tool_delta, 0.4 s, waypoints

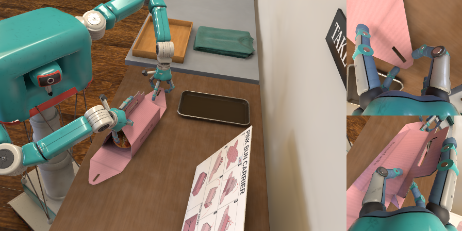R -119 852 930, 31 64 71, 92 -1 -40, 12, tips 0 -14 121, 88 0 115, 0 12 120, -87 0 116. L 16 938 1242, -2 100 -7, -92 1 40, 38, tips 0 28 111, 84 0 118, 0 -23 111, -84 0 118. Base. Camera 975, 5 66 75, 100 -8 0

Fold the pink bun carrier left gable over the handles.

R495500504500499501496t500501500i500500500m500498500r500500500 L529500451500515501483t500494497i496500503m500512495r506500503
